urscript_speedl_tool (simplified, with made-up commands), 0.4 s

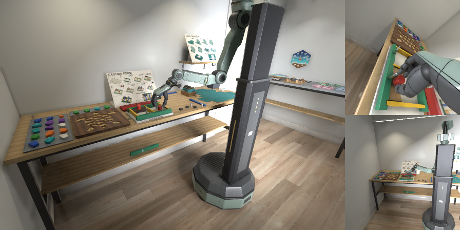R -88 416 1146, -6 100 5, -96 -5 -29, 34, tips 19 29 149, 31 82 150, 8 82 149, -14 51 69. Base. Camera 488, 1 39 92, 100 -1 0

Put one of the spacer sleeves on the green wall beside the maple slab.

speedl(in_tool([-0.007, -0.016, -0.053, 0.00, 0.00, 0.04]), a=5)
rq_move(174)
set_thumb([0.000, 0.000, 0.000])
set_index([0.000, 0.000, 0.000])
set_middle([0.000, 0.000, 0.000])
set_ring([0.000, -0.001, 0.013])
set_base([0.000, 0.000, 0.000])
